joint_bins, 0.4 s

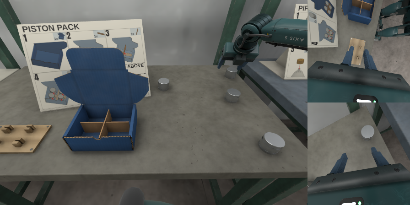R joints 116 50 -121 75 -95 60 -133, 642 -412 913, 51 -19 -84, -34 -94 1, 72. L joints 99 65 -66 81 117 -115 -67, 430 363 1032, -5 -42 -90, -99 12 1, 30. Torso joints 255. Base. Head -7 40. Camera 113 -11 1192, 76 -10 -65, -13 -99 0

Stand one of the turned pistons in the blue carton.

98 105 144 42 156 115 69 166 128 128 128 128 128 128 128 70 128 128 128 128 128 128
